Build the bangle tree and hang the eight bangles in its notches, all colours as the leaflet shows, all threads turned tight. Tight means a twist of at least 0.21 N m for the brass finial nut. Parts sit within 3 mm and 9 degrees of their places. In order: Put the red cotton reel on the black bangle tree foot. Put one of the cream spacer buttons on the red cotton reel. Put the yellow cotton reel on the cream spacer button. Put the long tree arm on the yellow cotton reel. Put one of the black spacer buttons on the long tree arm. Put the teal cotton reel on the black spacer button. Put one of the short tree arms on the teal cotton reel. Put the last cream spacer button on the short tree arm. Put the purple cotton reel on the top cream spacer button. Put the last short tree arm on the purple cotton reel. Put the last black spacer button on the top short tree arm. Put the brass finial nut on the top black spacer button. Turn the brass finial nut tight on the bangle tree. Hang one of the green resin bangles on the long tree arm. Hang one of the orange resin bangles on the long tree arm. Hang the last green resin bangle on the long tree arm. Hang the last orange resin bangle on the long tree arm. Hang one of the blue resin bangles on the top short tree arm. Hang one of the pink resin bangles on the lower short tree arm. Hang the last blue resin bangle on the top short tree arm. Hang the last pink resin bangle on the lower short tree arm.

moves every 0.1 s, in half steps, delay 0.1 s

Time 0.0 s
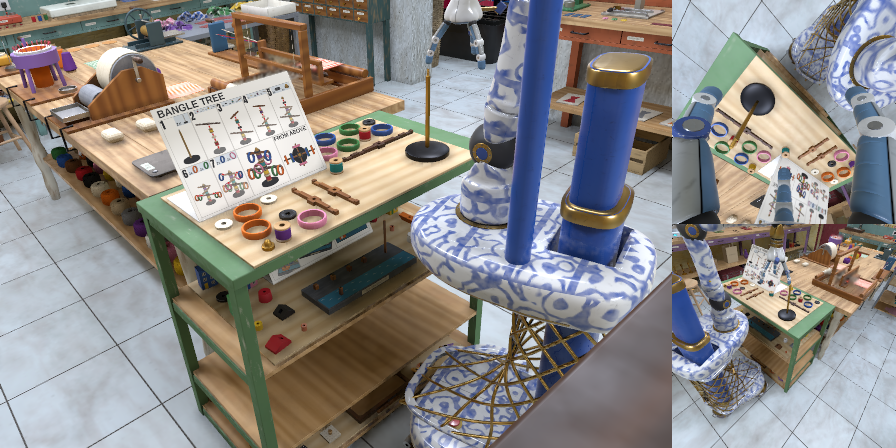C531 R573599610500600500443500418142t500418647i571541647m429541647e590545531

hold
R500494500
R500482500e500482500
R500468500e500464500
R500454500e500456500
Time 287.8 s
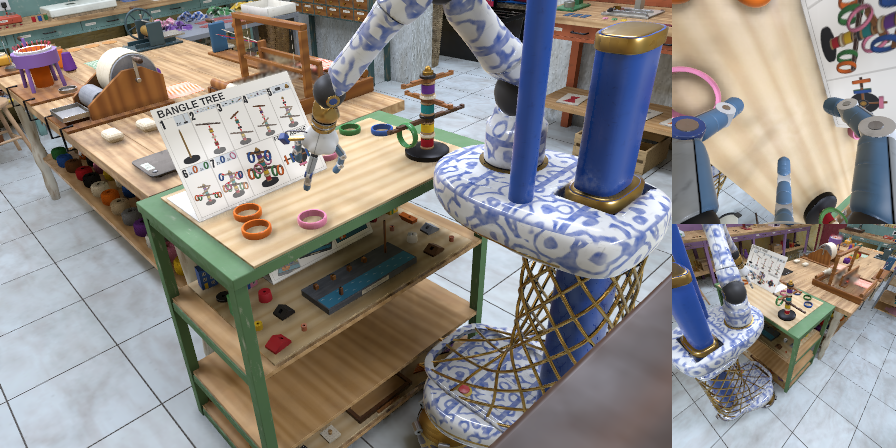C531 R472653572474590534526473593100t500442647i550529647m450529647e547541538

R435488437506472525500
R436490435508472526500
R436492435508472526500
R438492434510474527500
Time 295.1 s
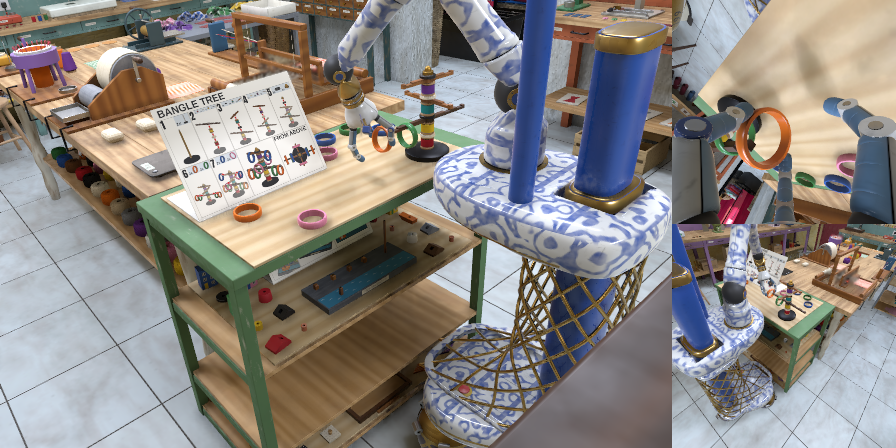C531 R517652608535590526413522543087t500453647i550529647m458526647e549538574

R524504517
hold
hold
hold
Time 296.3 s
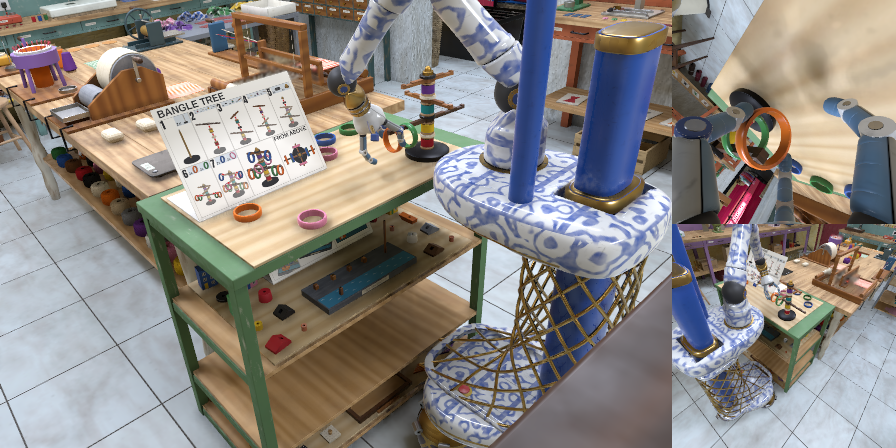C531 R524656614546583533416528547087t500453647i550529647m458526647e543542575

hold
hold
hold
hold
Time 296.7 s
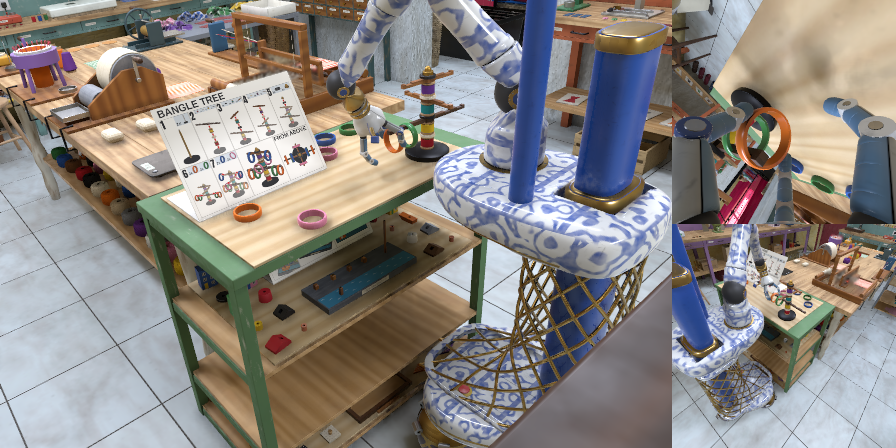C531 R524657614547582534416528547087t500453647i550529647m458526647e543543574

Rt500505499m505494499
Rt500502500m502498500
Rt500499500m499500500
Rt500499500i501501500m499500500
Rt500498500i502501500m498500500
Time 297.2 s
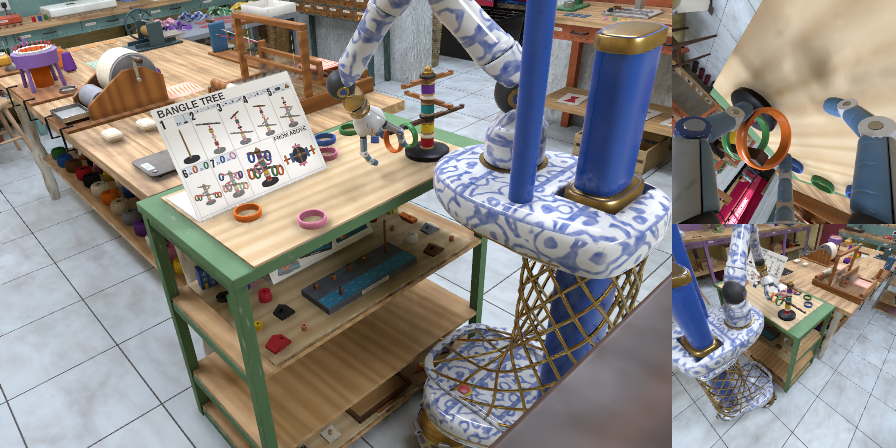C531 R524657614547582534416528547088t500452647i550529647m458527647e543543574

Rt500498500i503502500m498501500
Rt500492500i506503500m493503500
Rt500492500i504502500m494502500
Ri501501500
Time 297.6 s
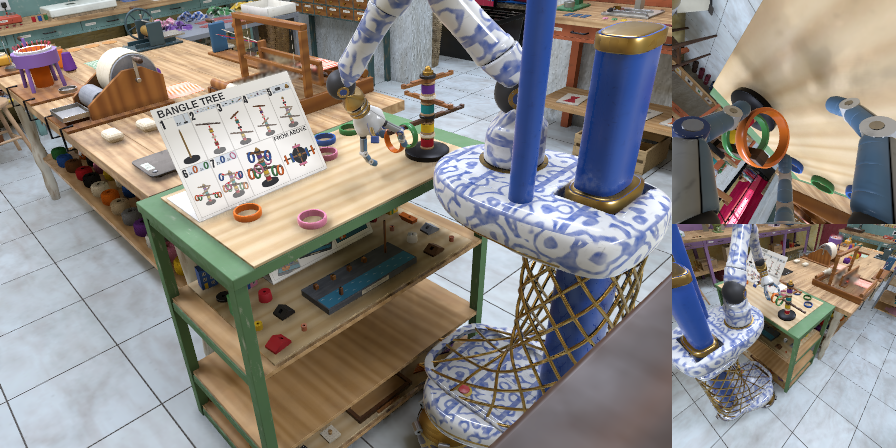C531 R524657614547582534416528547095t500448647i553531647m454528647e543543574

Ri498499500
R498496499i497499500
R490478492i496498500
R479458488499496497500
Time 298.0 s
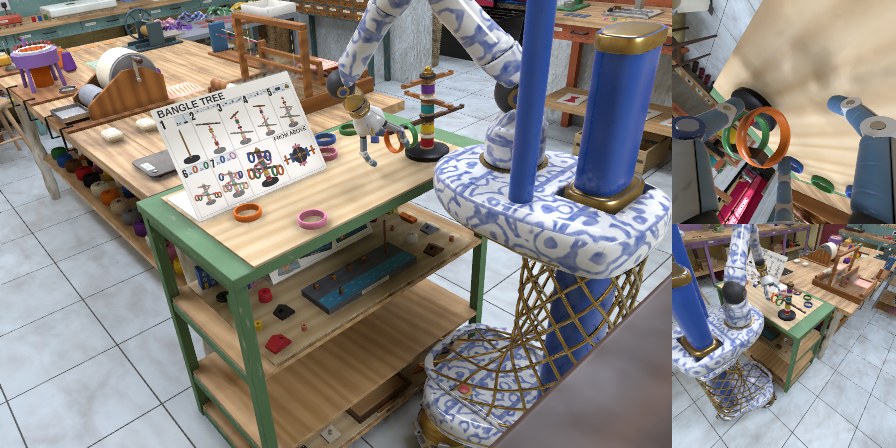C531 R524656614547582534416528547102t500442647i553531647m450529647e543542574

R470448508496486494500
R464448536491474490500
R465460562489468488500
R469472576490464486500
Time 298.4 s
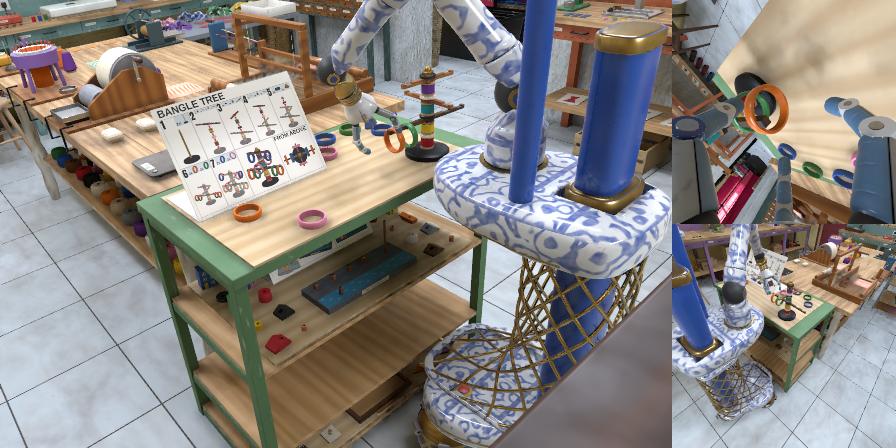C531 R518646616546581535413533537100t500442647i551529647m450529647e545540574

R475482584492464487500
R478488588492466487500
R479494590493466485500
R479498590493466485500
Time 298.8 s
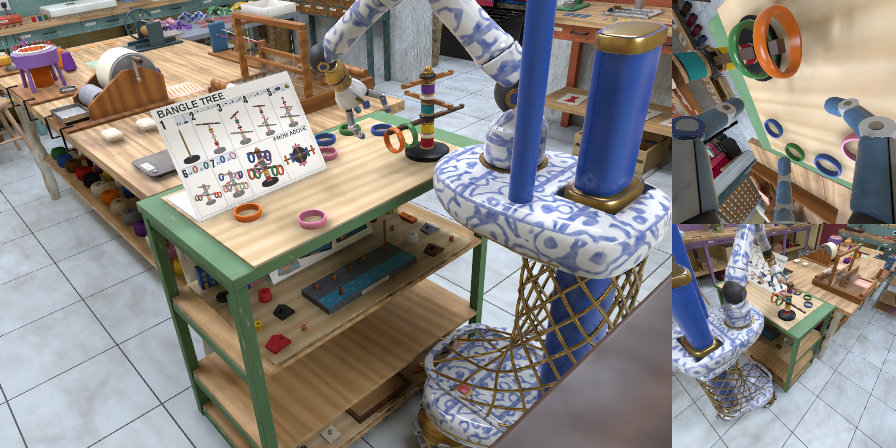C531 R512641633545580540411544511100t500442647i551529647m450529647e544544581

R481500591493466485500
R483502590493466485500
R483506590493466485500
R481510591493466483500
